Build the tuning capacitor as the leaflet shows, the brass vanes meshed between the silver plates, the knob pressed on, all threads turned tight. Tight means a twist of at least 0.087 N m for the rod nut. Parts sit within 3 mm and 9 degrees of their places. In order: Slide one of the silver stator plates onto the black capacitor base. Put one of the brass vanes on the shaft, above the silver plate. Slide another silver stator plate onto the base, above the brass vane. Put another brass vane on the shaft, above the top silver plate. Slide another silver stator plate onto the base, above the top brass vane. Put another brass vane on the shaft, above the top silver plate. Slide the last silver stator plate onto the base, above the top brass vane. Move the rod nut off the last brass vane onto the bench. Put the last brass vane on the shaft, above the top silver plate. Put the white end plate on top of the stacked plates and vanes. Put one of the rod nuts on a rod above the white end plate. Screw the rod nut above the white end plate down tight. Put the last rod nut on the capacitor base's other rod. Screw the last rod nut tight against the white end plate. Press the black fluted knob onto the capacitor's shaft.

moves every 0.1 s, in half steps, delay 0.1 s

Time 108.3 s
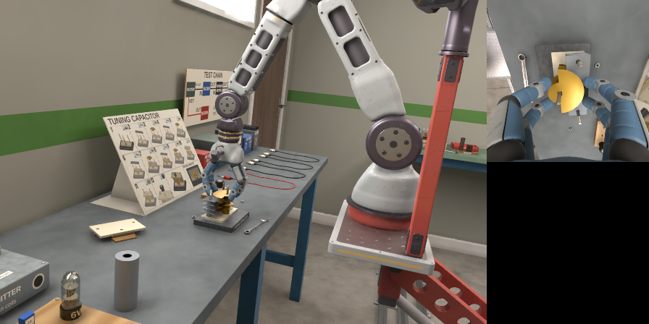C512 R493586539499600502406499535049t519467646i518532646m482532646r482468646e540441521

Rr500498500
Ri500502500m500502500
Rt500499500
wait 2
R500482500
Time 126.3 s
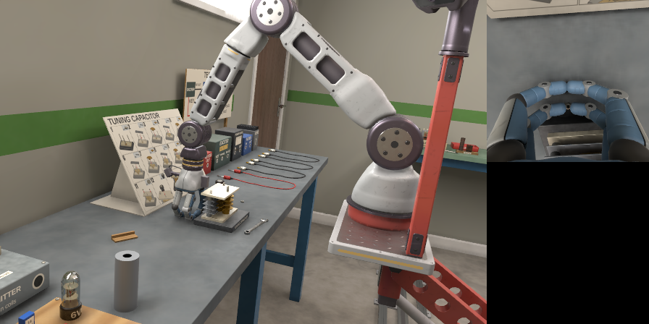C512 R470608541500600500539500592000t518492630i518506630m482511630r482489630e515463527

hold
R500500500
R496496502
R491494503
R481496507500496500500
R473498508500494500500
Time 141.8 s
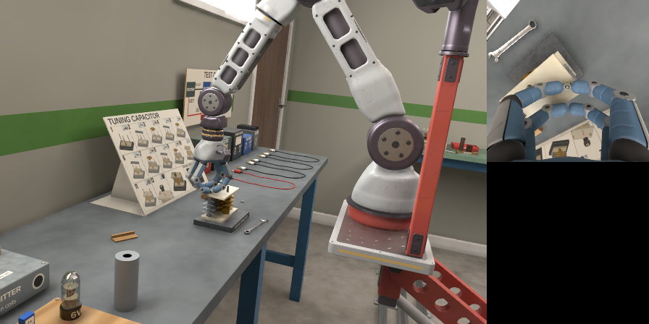C512 R482584533500600500423500437011t518486630i518513630m482509630r482491630e535444518

R490498486502394501500t500499500i500502500
R493498486502394501500t500504500i500498500m500498500r500502500
R498500484500394500500t500507500i500495500m500495500r500505500
R501500484501398498500
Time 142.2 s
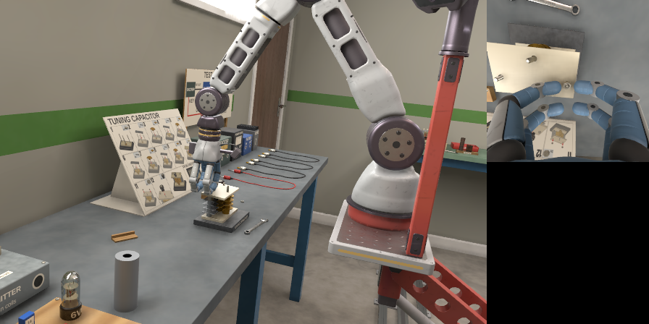C512 R480584530500600500489500401015t518485630i518516630m482513630r482487630e534444517

R503500485500408500500t500505500i500495500m500495500r500505500
R503498488500424500500t500499500i500495500m500495500r500505500
R502500494500458500500i500495500m500495500r500505500
R501500498502490501500t500500499i500499500m500499500r500501500
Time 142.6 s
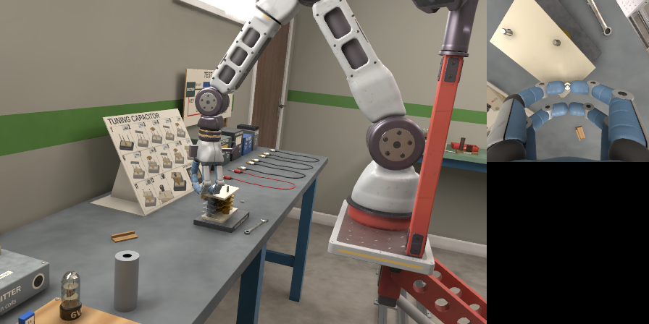C512 R481584527500600500548500412006t518488631i518511631m482507630r482493630e534444515

R499502502500508500500t500504498i500496497m500496497r500504497
R498500503500516500500
R496502507500536500500t500505498i500496497
R496500509500560500500t500504499i500495498m500496498r500504498
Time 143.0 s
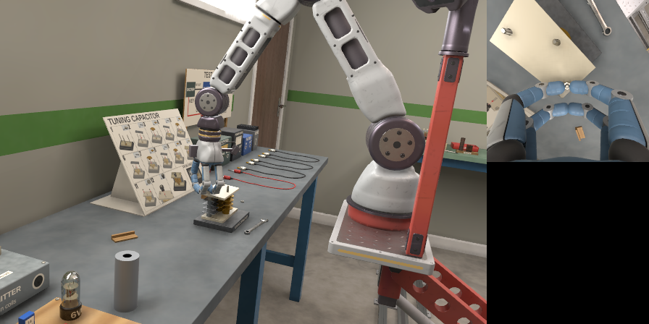C512 R481584528500600500542500409005t518489630i518510630m482506630r482494630e534444515

R498502513500584500500
R500502514499598502500t500504498i500493496m500495497r500505497
R502502516499604502500
R506502516498604499500
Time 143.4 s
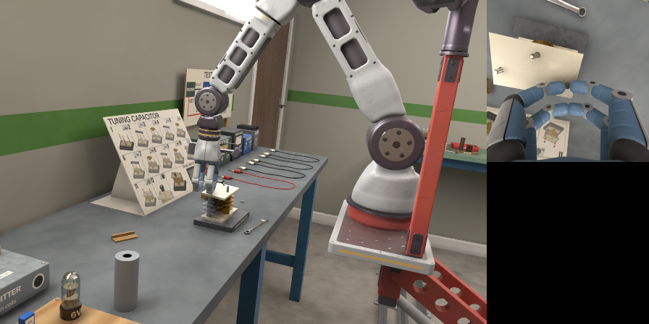C512 R480584530500600500481500402005t518490630i518510630m482506629r482494629e534444516

R508502513498604499500t500505498i500491496m500493497r500507497
R511502512500606500500
R513502509500606500500t500506497i500490495m500492496r500508496
R514502507500602500500i500489494m500491495r500509495
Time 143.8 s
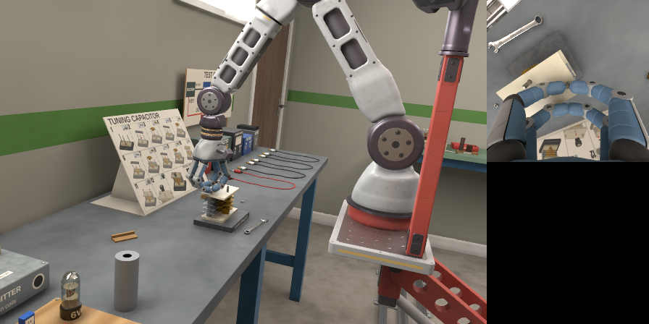C512 R482584533500600500418500442005t518490630i518510630m482506630r482494630e535444518

R514502504500592500500t500507496i500488493m500490494r500510494
R512502501500576500500
R507502500500546500500
Rt500506497i500490494m500492495r500508495
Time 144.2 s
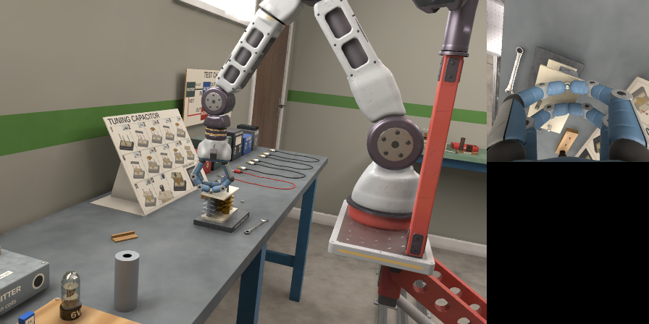C512 R485584534500600500400500500005t518490630i518510630m482506630r482494630e536443519

R500502500500496500500t500502499i500496498m500497498r500503498
R498502499500484500500t500499500i500501500m500501500r500499500
R494502498500460500500
R489502498502436501500t500498500m500501500r500499500
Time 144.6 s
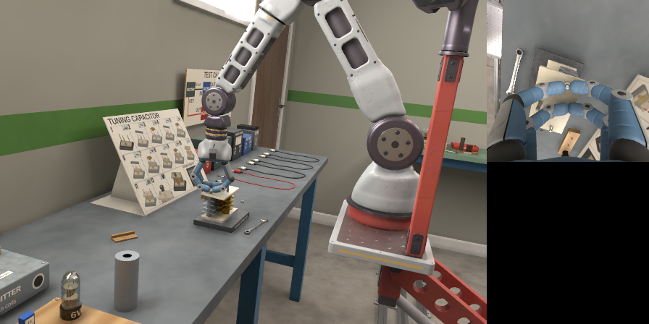C512 R485584534500600500400500495005t518489630i518510630m482507630r482493630e536443519

R488502497502414501500i500502500m500501500r500499500
R487500494500400500500t500496500i500504500m500503500r500497500
R487500491501396498500t500495500i500506500m500507500r500493500
R486500488502396501500t500497500m500507500r500493500
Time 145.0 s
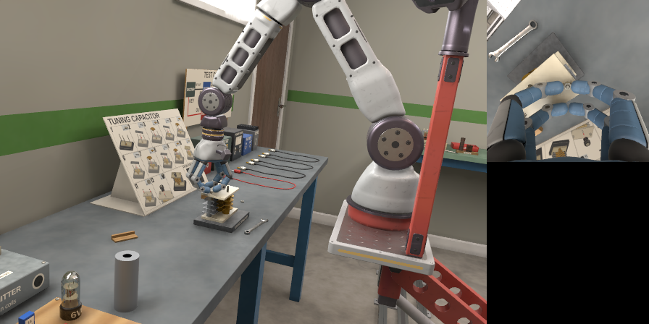C512 R482584533500600499423500436011t518486630i518513630m482509630r482491630e535444518

R490500486502394501500i500502500
R494500484500394500500t500504500i500498500m500498500r500502500
R497500483500394500500t500507500i500495500m500495500r500504500
R501500484500396500500
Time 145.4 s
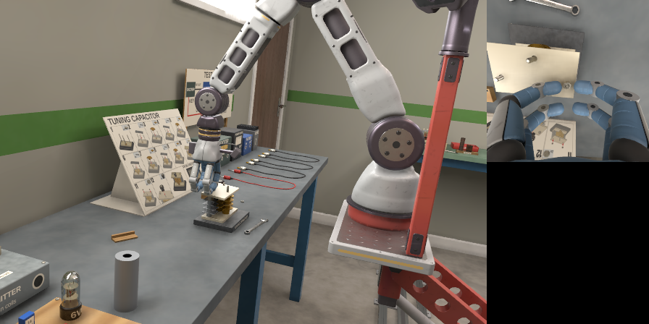C512 R480584530500600500489500401014t518486630i518516630m482513630r482487630e534444517

R504500486502408501500t500505500i500495500m500495500r500505500
R503502488502424501500t500498500i500495500m500495500r500504500
R503500492500458500500t500498500i500495500r500504500
R501500498500492500500i500501500m500496500r500505500
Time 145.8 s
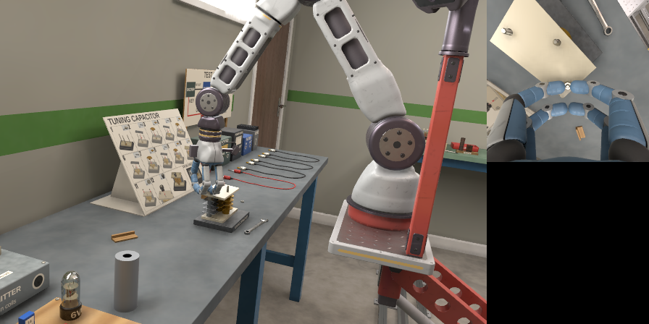C512 R481584527500600500548500412006t518489631i518511631m482507630r482492630e534444515

R499500502500508500500t500504498i500497498m500497498r500503498
R498502503500514500500i500496497m500496497r500504497
R498502506500536500500t500505498i500494497m500495497r500504497
R496500509500562500500
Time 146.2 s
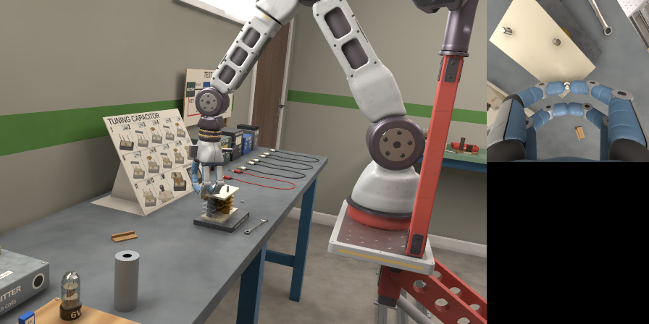C512 R481584528500600500542500409005t518489630i518510630m482506630r482493630e534444515

R498500513498584499500m500496498
R500502514498596499500
R503502517500602500500m500496497
R506502516500604500500t500504498i500493496m500495497r500505497
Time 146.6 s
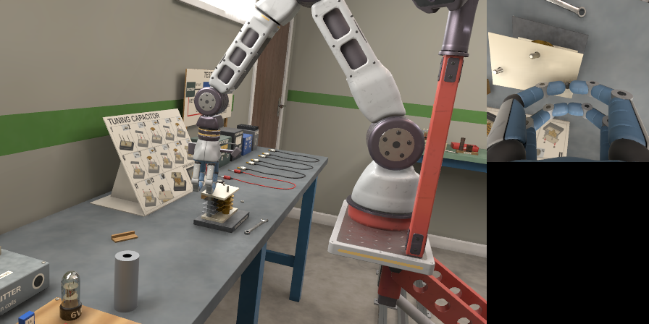C512 R480584530500600500481500402005t518489630i518510630m482506630r482493630e534444516

R510502514500606500500
R511502512500606500500t500505497i500491495m500493496r500507496
R513502509499604502500
R514502507499602502500t500506496i500489494m500492495r500508495
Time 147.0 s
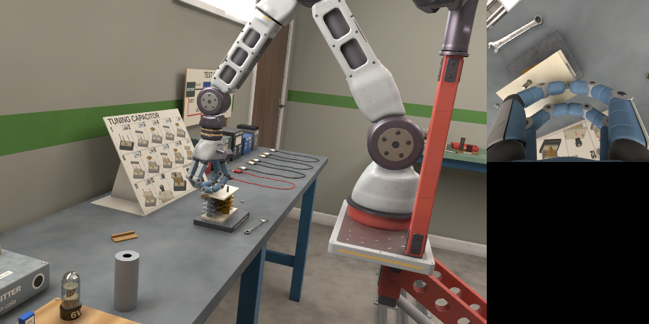C512 R482584533500600500418500442005t518490630i518510630m482505630r482494630e535444518

R514502504500592500500
R512502501500576500500t500507496i500488493m500490494r500510494
R507502500500544500500
R503502499500516500500
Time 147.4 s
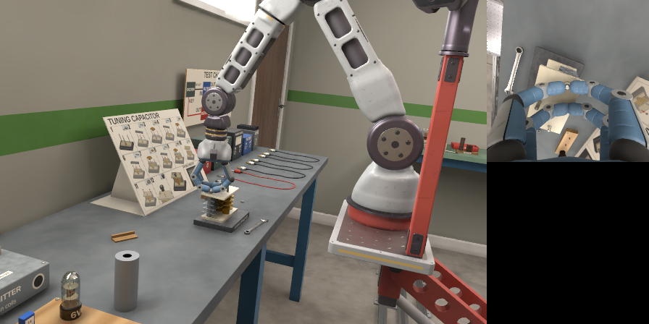C512 R485584534500600500400500500005t518489630i518510630m482505630r482494629e536443519

hold
R501502498500500500500
R501502498500498500500t500506497i500490495m500492495r500508495
R498502499500494500500t500502499i500496498m500497498r500503498
R498502499500484500500t500499500i500500501m500501500r500499500
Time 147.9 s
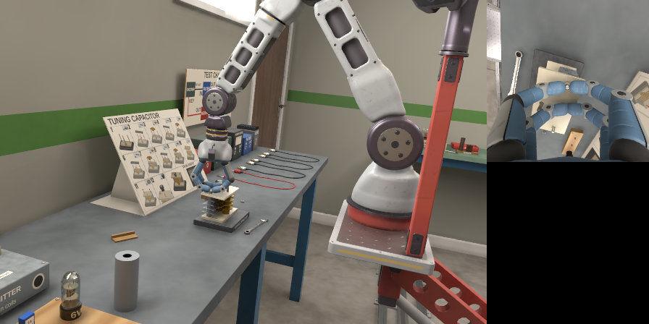C512 R485584534500600500400500503005t518490630i518510630m482505630r482494629e536443519

R494502498501460498500i500501500
R491502499503436499500t500498500m500501500r500499500
R488502497502414501500i500502500m500501500r500499500
R486500493500400500500t500496500i500504500m500503500r500497500
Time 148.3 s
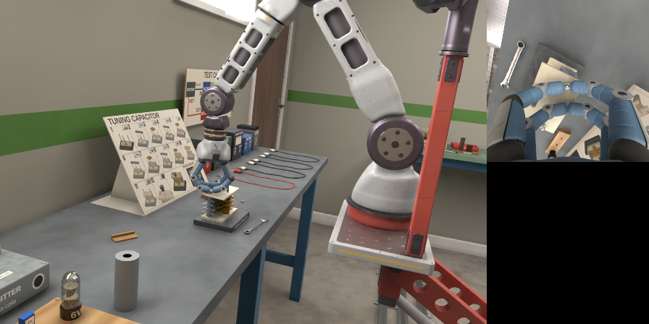C512 R484584534500600500403500477007t518488630i518511630m482507630r482492630e536443518

R485500490500394500500t500496500i500506500m500507500r500494500
R489500488502394501500t500497500m500507500r500494500
R493500486502394501500i500502500m500506500
R494500484501394498500t500504501i500498501m500498501r500502501
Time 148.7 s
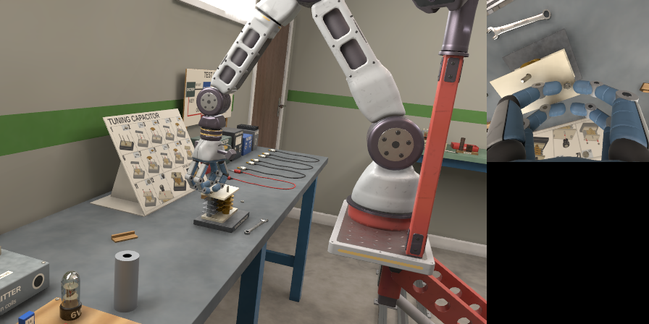C512 R481584532500600500444500417016t518484630i518516630m482512630r482488630e534444518

R496500485501396498500t500507501i500495501m500496501r500504501
R498500484500398500500t500506500i500495500
R503500485500406500500t500505500i500494500m500495500r500505500
R503500488500424500500t500499500i500494500m500495500r500505500
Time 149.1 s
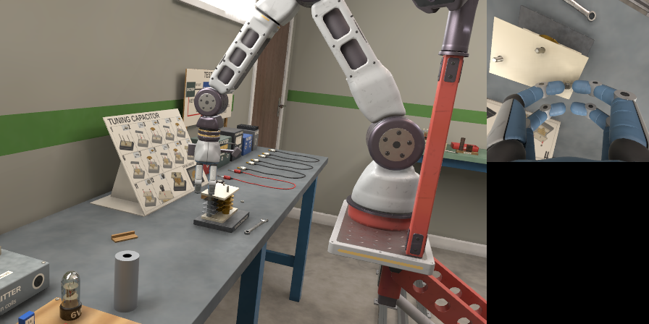C512 R480584529500600500516500401008t518489631i518513631m482511631r482489631e534444516

R503500492500458500500i500499500m500495500r500505500
R501502498500492500500t500501498i500497498m500498498r500502498
R499502502500508500500t500505497i500495496m500496496r500504496
R498500503500514500500
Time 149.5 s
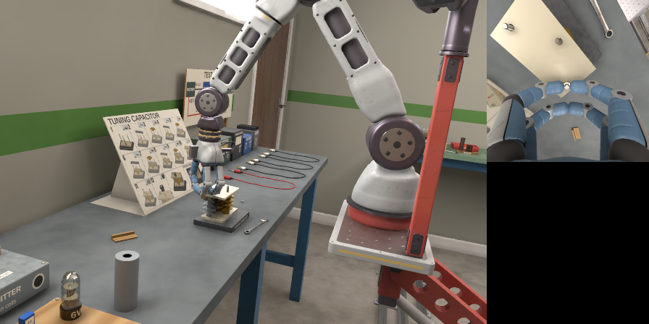C512 R481584527500600500549500413006t518488631i518510631m482507631r482493631e534444515

R498500506499536502500m500496498r500504498
R498500511499562502500i500494497
R498500513500584500500t500504498m500495498r500505498
R500502514500596500500t500505498i500492496
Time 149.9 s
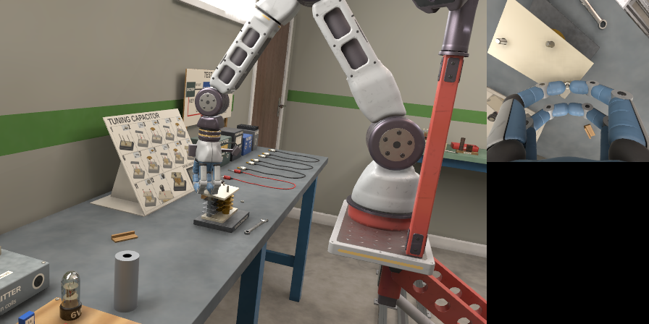C512 R480584528500600500525500403005t518490630i518510631m482506630r482494629e534444516

R502502516500602500500m500494497r500506497
R506502516498604499500t500506497i500491495m500493496r500507496
R510502514498606499500i500490495m500492496r500508496
R511502512500606500500t500507496i500489494m500491495r500508495
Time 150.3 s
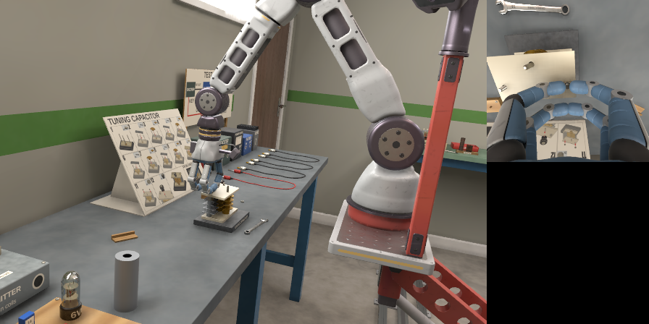C512 R481584532500600500454500411005t518490630i518510631m482506630r482494629e534444517

R513502509500604500500i500488493m500491494r500509494
R514502507500602500500
R514502504500592500500t500508495i500487492m500489493r500511493
R512502501500576500500
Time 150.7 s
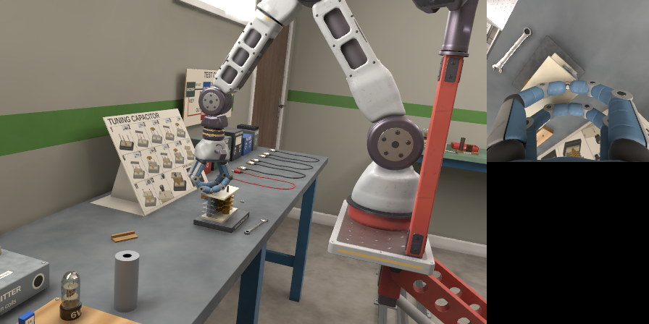C512 R483584534500600500409500459005t518490630i518510631m482506630r482494629e535443519

R507502500500546500500
Rt500506496i500490494m500492495r500508495
R498502499502496501500t500502499i500496499m500497499r500503499
R497502498502484501500t500499500i500501500m500501500r500499500
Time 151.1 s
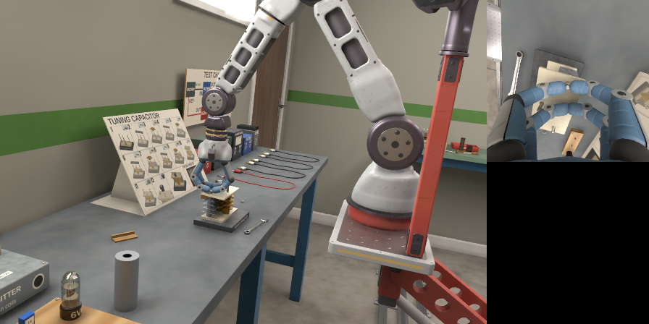C512 R485584534500600500400500503005t518490630i518510631m482506630r482494629e536443519

R494500498500460500500
R489502498500436500500t500499500
R488502497500414500500t500498500i500502500m500501499r500499499
R486500493502400501500t500496500i500504500m500503500r500497500
